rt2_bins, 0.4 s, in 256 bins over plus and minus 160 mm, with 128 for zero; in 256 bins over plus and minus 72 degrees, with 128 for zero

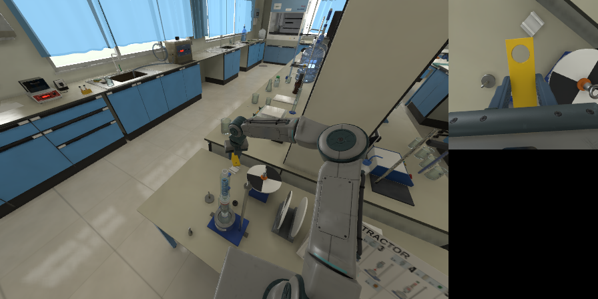R 558 319 274, 17 9 -98, 49 -87 0, 37. Base. Camera 2 178 843, 70 25 -67, 34 -94 0

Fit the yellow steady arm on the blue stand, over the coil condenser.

0 72 105 188 127 128 167 193 128 128 128
